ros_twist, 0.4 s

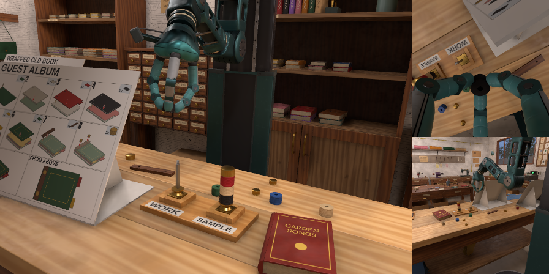R 470 -51 198, 21 -9 -97, -93 -31 -17, 20, tips 0 -19 151, 16 9 152, -16 9 152. Base. Camera 1108 205 320, -93 -26 -27, -27 96 3

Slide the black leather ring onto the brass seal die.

twist: {linear: {x: 0.101, y: 0.086, z: -0.090}, angular: {x: 0.15, y: 0.45, z: -0.35}}
gripper: {position: 0.006}
thumb: {thumb_x: 0.000, thumb_y: 0.000, thumb_z: 0.000}
index: {index_x: 0.000, index_y: 0.000, index_z: 0.000}
middle: {middle_x: 0.000, middle_y: 0.000, middle_z: 0.000}
cmd_vel: {linear: {x: 0.000, y: 0.000}, angular: {z: 0.000}}
